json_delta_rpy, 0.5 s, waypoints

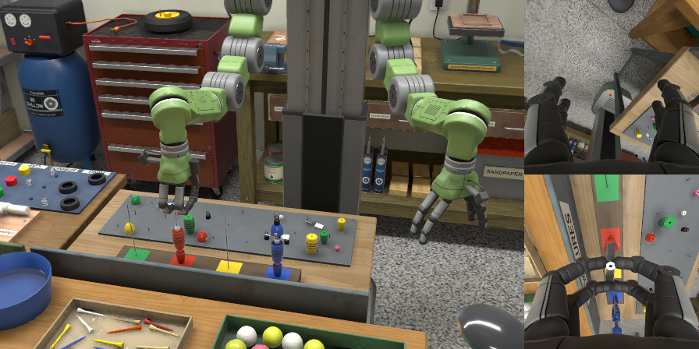R 615 -228 178, 0 0 -100, -100 4 0, 6, tips 19 -12 131, 18 10 130, -18 6 129, -18 -6 129. L 538 366 162, 0 0 -100, 53 -85 -1, 126, tips 18 74 147, 18 -74 147, -18 -74 147, -18 74 147. Base. Camera 1589 222 871, -84 -22 -50, -24 97 -2

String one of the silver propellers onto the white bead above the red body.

{"right": {"position": {"x": -0.7, "y": -0.4, "z": -31.1}, "rotation": {"roll": -0.1, "pitch": -0.2, "yaw": 4.8}, "grip": 0.00, "thumb": {"thumb_x": -0.1, "thumb_y": 5.5, "thumb_z": -2.9}, "index": {"index_x": 0.0, "index_y": -8.8, "index_z": -5.1}, "middle": {"middle_x": 0.0, "middle_y": -6.5, "middle_z": -3.7}, "ring": {"ring_x": 0.0, "ring_y": 6.2, "ring_z": -3.0}}, "left": {"position": {"x": 0.0, "y": -0.1, "z": 0.0}}, "base": {"forward": 0.1, "left": 0.0, "turn_left": 0.0}}
